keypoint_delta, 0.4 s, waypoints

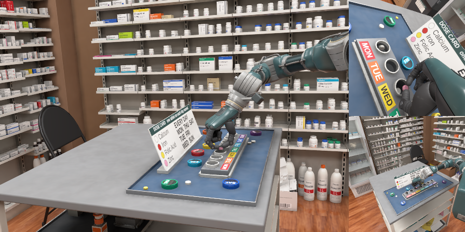R 127 341 1070, 0 100 1, -96 0 -28, 2, tips 18 34 106, 19 58 108, 7 44 68, -10 41 59, -22 40 54. Base. Camera 379, -1 21 98, 100 5 0

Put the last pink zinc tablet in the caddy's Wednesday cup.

R499502500496500498505500501t501502499i500498499m500500499r500500500l500500500
